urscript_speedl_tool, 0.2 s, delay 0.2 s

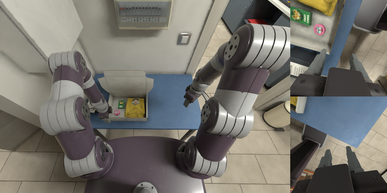R 251 622 356, 0 100 1, 80 -1 60, 40. L -250 775 334, 0 100 1, 11 1 -99, 64. Base. Head 0 58. Camera 912, 0 84 54, 100 0 0

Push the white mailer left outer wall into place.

speedl(in_tool([0.000, -0.002, -0.001, 0.00, 0.00, 0.00]), a=5) # right
rq_move(145) # right
speedl(in_tool([-0.002, 0.000, -0.001, 0.00, 0.00, 0.00]), a=5) # left
rq_move(81) # left
set_base([0.005, 0.001, 0.00])
set_head([0.00, 0.00])
